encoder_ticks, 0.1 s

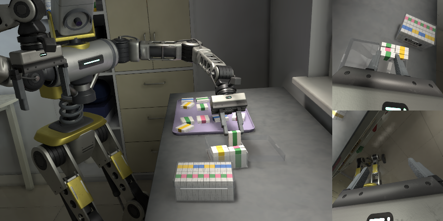R joints -6 113 33 114 -57 103 -144, 316 -342 308, 0 0 -100, 0 -100 0, 110. L joints 84 36 -94 79 -82 38 -16, 612 88 101, 43 -56 -71, -80 -61 0, 38. Torso joints 366. Base. Camera 1012 -797 518, -56 76 -33, 82 57 -8
1979,3337,2425,3345,1395,3214,407,110,3007,2463,975,2944,1119,2477,1861,38,366,0,0,2048

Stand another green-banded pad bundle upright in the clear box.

1979,3337,2425,3345,1395,3214,407,110,2985,2433,974,2909,1114,2460,1852,37,366,0,0,2048
